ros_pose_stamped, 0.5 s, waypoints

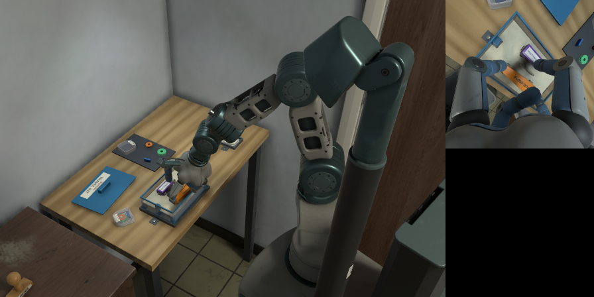R 508 56 846, 37 9 -93, 24 -97 0, 77, tips 0 -47 157, 49 0 157, 0 49 158, 24 0 99. Base. Camera -260 649 1827, 54 -54 -65, -70 -71 0
pose: {position: {x: 0.5080, y: 0.0558, z: 0.8458}, orientation: {x: -0.974, y: -0.119, z: -0.191, w: 0.022}}
gripper: {position: 0.0773}
thumb: {thumb_x: 0.0000, thumb_y: -0.0469, thumb_z: 0.1574}
index: {index_x: 0.0492, index_y: 0.0000, index_z: 0.1575}
middle: {middle_x: 0.0000, middle_y: 0.0495, middle_z: 0.1578}
ring: {ring_x: 0.0238, ring_y: 0.0000, ring_z: 0.0986}
base: {forward: 0.0000, left: 0.0000, turn_left: 0.000}

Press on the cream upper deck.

pose: {position: {x: 0.5081, y: 0.0562, z: 0.8354}, orientation: {x: -0.974, y: -0.119, z: -0.191, w: 0.022}}
gripper: {position: 0.0629}
thumb: {thumb_x: 0.0000, thumb_y: -0.0402, thumb_z: 0.1564}
index: {index_x: 0.0487, index_y: 0.0000, index_z: 0.1570}
middle: {middle_x: 0.0000, middle_y: 0.0390, middle_z: 0.1558}
ring: {ring_x: 0.0234, ring_y: 0.0000, ring_z: 0.0990}
base: {forward: 0.0001, left: 0.0000, turn_left: 0.000}
